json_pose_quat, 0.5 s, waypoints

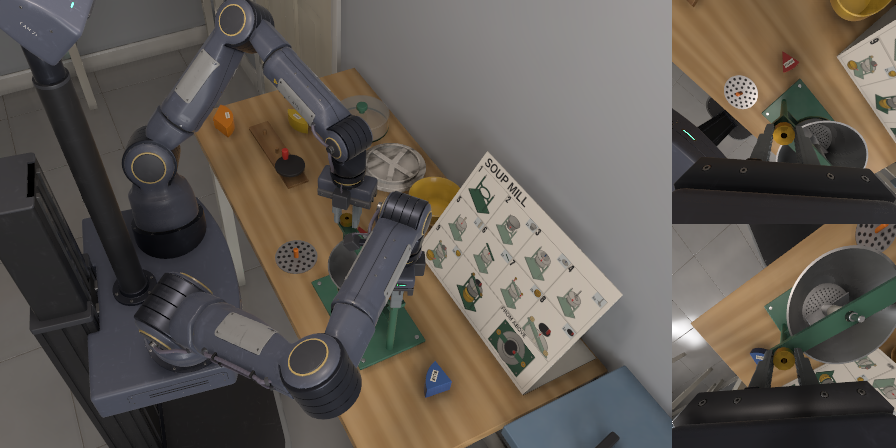R 460 -219 208, 0 0 -100, 30 95 0, 29. L 427 -13 208, 0 0 -100, 79 -61 0, 29. Base. Camera 151 -863 1225, 19 63 -76, 96 -28 0
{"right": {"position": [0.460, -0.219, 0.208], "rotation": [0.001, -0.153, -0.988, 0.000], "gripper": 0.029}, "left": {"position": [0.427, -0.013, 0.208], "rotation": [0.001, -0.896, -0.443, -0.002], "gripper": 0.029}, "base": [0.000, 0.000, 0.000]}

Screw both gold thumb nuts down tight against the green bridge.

{"right": {"position": [0.461, -0.219, 0.208], "rotation": [-0.001, -0.661, -0.751, 0.000], "gripper": 0.000}, "left": {"position": [0.426, -0.012, 0.209], "rotation": [0.000, -0.994, 0.109, -0.002], "gripper": 0.000}}
